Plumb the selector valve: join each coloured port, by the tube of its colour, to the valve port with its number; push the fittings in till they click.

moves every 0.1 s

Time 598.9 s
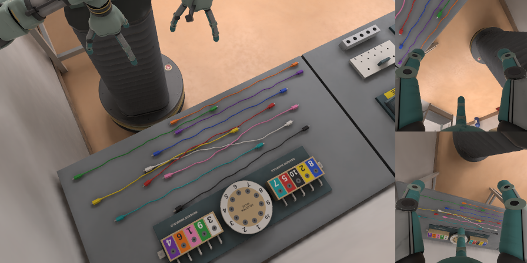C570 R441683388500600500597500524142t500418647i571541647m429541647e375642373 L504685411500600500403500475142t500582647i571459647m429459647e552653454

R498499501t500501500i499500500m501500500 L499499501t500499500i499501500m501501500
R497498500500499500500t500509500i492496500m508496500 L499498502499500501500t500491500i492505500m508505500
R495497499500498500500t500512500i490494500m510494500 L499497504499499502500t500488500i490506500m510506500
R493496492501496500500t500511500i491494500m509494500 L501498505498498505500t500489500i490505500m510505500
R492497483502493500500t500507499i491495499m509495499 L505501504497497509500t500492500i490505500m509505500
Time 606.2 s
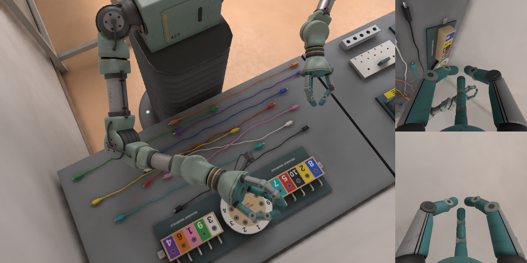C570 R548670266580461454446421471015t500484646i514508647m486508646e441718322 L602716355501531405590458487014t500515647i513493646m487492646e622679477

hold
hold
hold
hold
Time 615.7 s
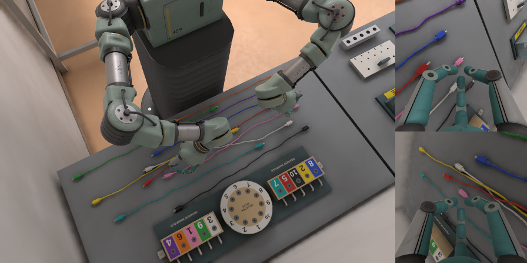C570 R484746307444579475572561533015t500484646i514508647m486508646e454666318 L592746368556579526572438533014t500515647i513493646m487492646e602664396

R501528500 L500529501
R500521501 L500522501
R500512501 L500512501
hold
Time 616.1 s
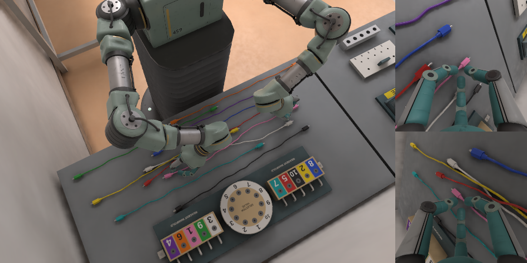C570 R484753307444579475572561533015t500484646i514508647m486508646e456672318 L592753368556579526572438533014t500515647i513493646m487492646e602670395

hold
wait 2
R496499499 L502500502
R493501497 L505501503500499500500
R488503495 L510503504500498500500
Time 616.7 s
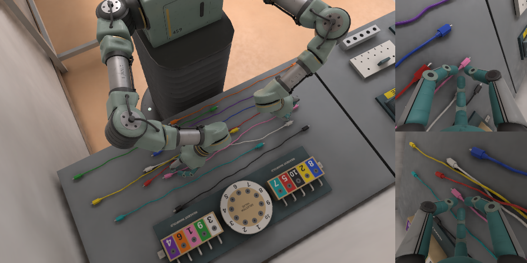C570 R484753306444579474572561533015t500484646i514508647m486508646e455673317 L593753368556579526572438533014t500515647i513493646m487492646e602671396

R485506493 L513505505500497500500
R486510493 L513509505
R488513494 L511513505499498500500
R492512497 L507513503
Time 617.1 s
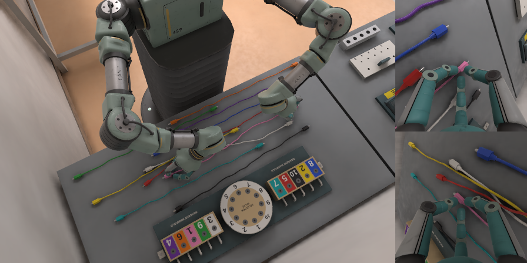C570 R480756304444579475572561533015t500484646i514508647m486508646e451675317 L596756369555579527571438534014t500515647i513493646m487492646e604673398

R495510499 L504510503
L501506501
hold
Rm500502501
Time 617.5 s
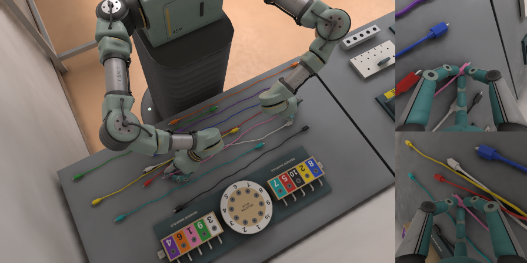C570 R479758304444579474572561533013t500484646i512506646m487506645e451677317 L597758369555579527571439535012t500515647i512495645m488495645e605675398

R499502500i501503501 Li501497502m499497502
Rm500503502 Li502496502m498496502
Ri502504502
Ri502505502m499504502 Li490504497m510504497
Rm498505502 Li481509487m519509487
